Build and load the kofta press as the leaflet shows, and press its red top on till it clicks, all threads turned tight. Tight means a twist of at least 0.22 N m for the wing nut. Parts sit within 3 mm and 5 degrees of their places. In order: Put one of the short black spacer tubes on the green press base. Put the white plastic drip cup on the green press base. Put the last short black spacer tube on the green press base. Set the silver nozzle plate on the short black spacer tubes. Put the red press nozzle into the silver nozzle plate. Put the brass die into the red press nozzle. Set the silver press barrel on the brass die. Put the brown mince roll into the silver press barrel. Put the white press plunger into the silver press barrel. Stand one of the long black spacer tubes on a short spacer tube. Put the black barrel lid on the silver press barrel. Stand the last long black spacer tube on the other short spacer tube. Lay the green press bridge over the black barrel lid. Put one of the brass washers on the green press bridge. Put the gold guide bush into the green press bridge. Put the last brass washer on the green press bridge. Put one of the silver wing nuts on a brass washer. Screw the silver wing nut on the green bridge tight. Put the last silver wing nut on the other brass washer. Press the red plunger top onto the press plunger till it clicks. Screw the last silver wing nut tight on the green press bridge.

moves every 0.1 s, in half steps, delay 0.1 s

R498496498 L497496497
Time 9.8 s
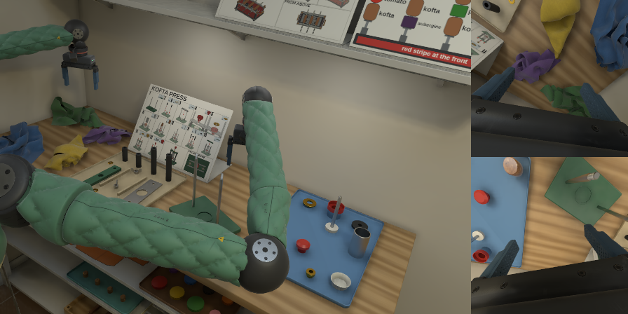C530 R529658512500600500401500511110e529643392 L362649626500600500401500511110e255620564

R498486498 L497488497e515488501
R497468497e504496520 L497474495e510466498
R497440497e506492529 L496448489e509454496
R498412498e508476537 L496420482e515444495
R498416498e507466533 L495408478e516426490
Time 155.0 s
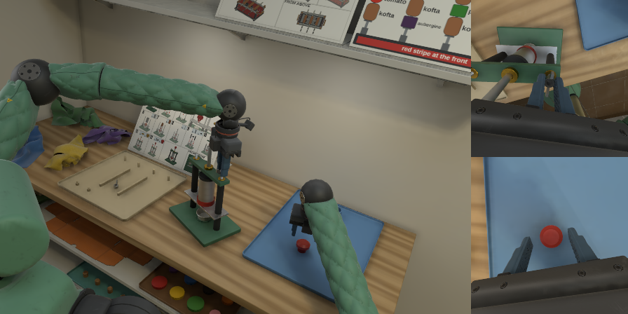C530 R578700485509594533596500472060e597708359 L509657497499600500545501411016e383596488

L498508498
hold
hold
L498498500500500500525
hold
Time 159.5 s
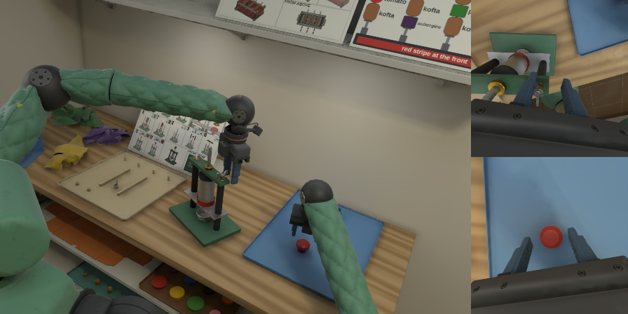C530 R579700485509594533596500472060e597708359 L517660495499600500545500411041e390598487

L500496463
L484498463
L472498465
L460496476
L454496487
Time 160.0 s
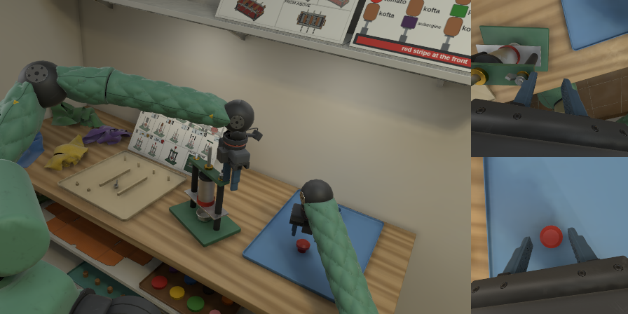C530 R579700485509594533596500472060e597708359 L513660487500600501545500410041e386594486

L456496503
L465496516
L480496529
L493498534
L510498535
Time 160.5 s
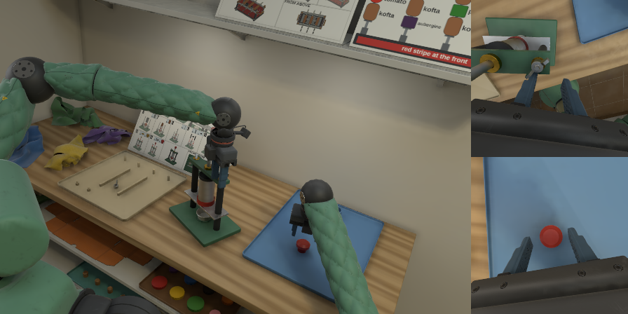C530 R579700485509594533596500472060e597708359 L507660491500600500545500410041e379595489

L523498532e543520499
L535498521
L541498510
L540496495
L531496481
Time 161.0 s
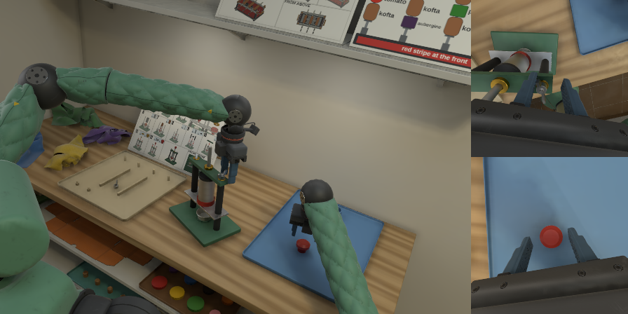C530 R579700485509594533596500472060e597708359 L516660496500600500545500411041e389598488

L514496468
L500496461
L483496461
L472496465
L460496476
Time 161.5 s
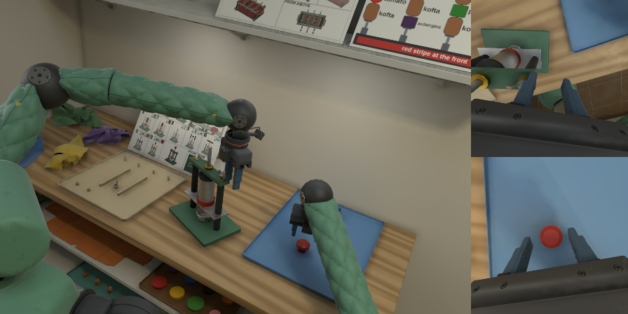C530 R578700485509594533596500472060e597708359 L515660488500600501545500411041e388596486

L454496487
L456496503
L465498516e486504509
L479498527
L493496534
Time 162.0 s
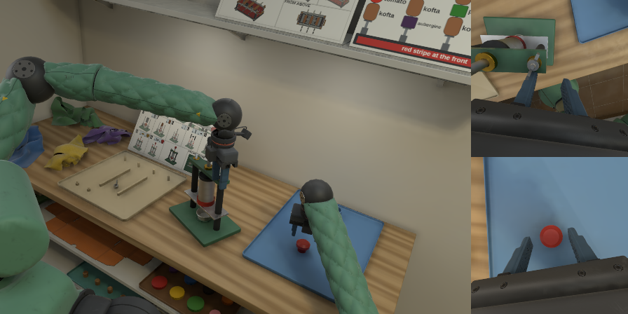C530 R578700485509594533596500472060e597708359 L507660489500600500544500410040e379594488

L510496537
L524498534
L535498521
L535498511
L505498505
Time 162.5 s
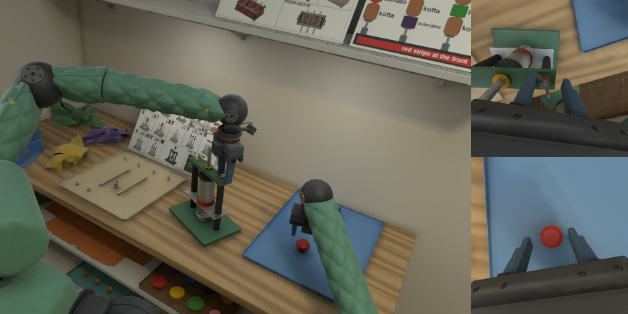C530 R579700485509594533596500472060e597708359 L513660497500600500545500411041e386598488

L470496502
L466494501
L484496499
hold
hold
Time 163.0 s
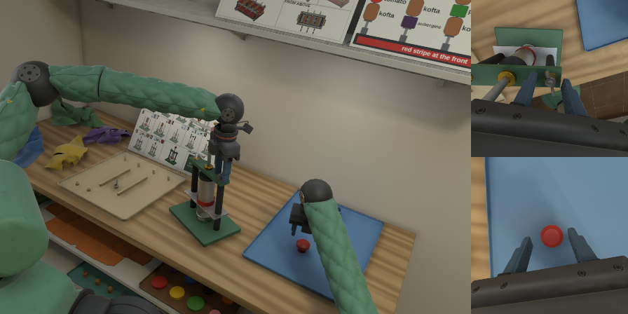C530 R578700485509594533596500472060e597708359 L509660497500600500545500411041e382597489

hold
hold
L496494499
L496494499
hold
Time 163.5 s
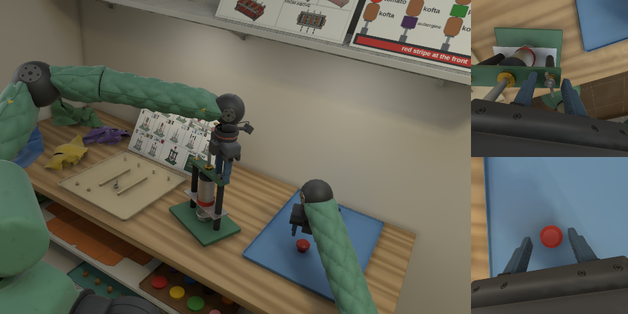C530 R578700485509594533596500472060e597708359 L509659497500600500545500411041e382597489

hold
L498496498500500500468
hold
hold
hold
L496498499500506500500
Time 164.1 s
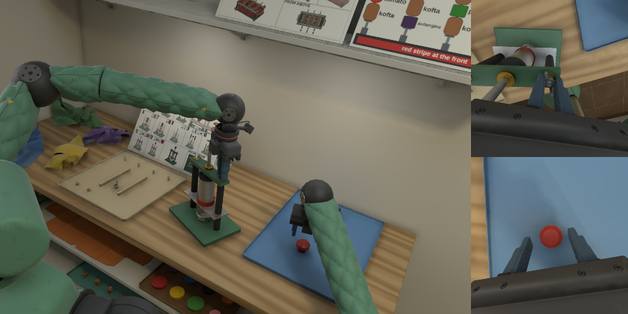C530 R579700485509594533596500472060e597708359 L509659497500600500545500411015e382597489

L496498499500542500493
L496498499500582500500e513542530
L496498499500600500500
L496498499500604500500
L496498501500604500500
